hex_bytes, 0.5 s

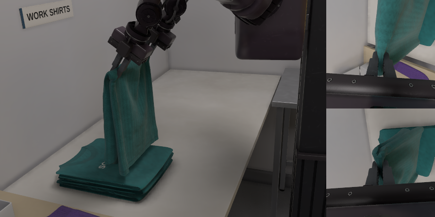R -82 284 1198, -53 82 22, 76 57 -31, 8. L -152 284 1028, -53 82 22, 76 57 -32, 9. Base. Camera 687, -2 37 93, 100 6 0

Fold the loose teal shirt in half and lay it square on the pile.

80F7FD803800800800F6A8127FB801800800800F4C7FE7EE7FF
